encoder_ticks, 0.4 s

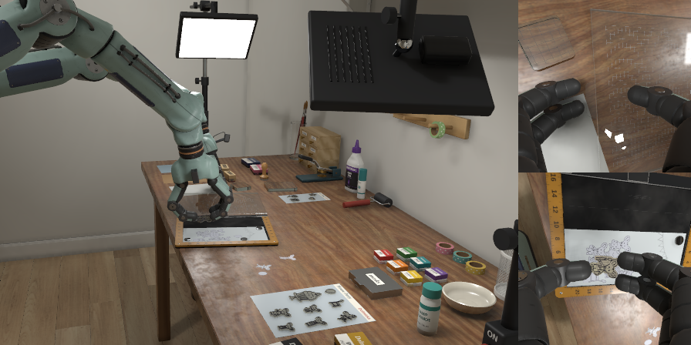R joints -47 72 -36 77 17 43 11, 675 119 54, 20 11 -97, 96 -21 17, 29, tips 0 -27 159, 15 24 160, -15 24 160. L joints 19 67 -17 46 9 65 25, 800 438 25, 29 -32 -90, -18 -94 27, 56, tips 0 40 165, 15 -38 166, -15 -38 166. Torso joints 498. Camera 404 -1085 529, 31 91 -28, 95 -32 3
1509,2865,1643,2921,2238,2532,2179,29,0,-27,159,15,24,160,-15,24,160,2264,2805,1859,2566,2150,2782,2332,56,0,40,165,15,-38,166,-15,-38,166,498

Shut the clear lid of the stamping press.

1553,2982,1615,2682,2118,2828,2169,14,0,-24,157,15,21,158,-15,21,159,2265,2806,1859,2564,2149,2783,2332,57,0,40,165,15,-39,166,-15,-39,166,498
